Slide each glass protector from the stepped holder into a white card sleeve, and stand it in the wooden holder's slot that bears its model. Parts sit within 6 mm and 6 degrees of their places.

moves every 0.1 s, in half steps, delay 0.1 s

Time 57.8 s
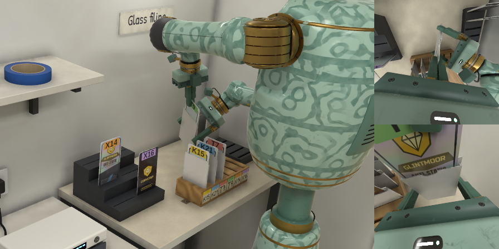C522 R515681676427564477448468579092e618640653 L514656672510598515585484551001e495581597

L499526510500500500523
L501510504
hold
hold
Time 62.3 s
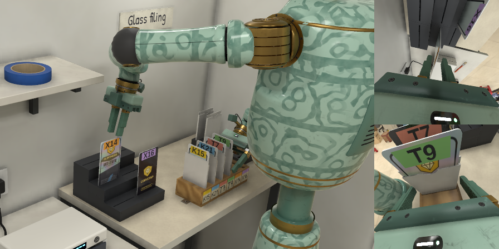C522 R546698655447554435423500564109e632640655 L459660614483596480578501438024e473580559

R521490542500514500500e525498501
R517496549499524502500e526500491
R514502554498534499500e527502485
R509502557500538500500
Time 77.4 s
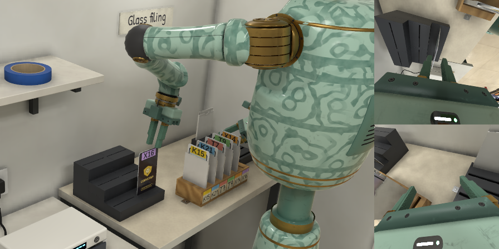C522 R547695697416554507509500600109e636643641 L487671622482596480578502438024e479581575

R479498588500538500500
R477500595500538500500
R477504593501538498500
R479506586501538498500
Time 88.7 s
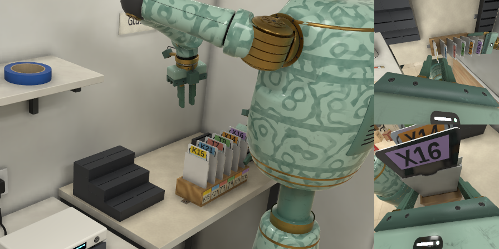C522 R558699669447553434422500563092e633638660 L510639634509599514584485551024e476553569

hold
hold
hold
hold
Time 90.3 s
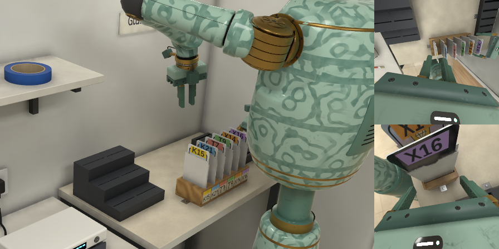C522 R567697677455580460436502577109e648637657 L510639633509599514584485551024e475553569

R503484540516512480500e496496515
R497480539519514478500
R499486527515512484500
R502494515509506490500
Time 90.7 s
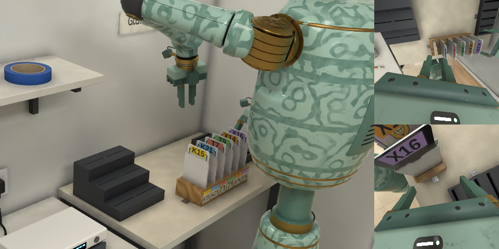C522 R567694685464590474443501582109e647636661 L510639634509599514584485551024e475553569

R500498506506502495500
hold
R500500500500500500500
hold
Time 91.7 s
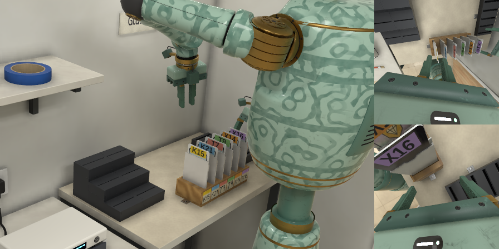C522 R567694686466591476444501583109e647636661 L510639634509599514584485551024e476553569

done
